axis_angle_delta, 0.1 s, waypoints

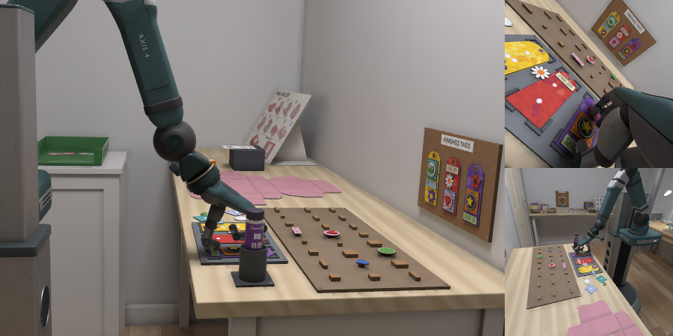R 61 -443 6, -4 0 -100, 2 -100 0, 32, tips 15 14 109, 15 80 110, 6 44 73. Base. Camera -957 -301 343, 97 -16 -17, -16 -99 4

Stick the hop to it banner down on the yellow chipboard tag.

position: -0.4 0.0 1.3; rotation: -0.25 -0.67 -0.70 0.8; gripper: 1.9; thumb: 0.2 1.2 -0.2; index: 0.2 -1.2 -0.2; middle: 0.0 0.0 0.0
base: 0.0 0.0 0.0
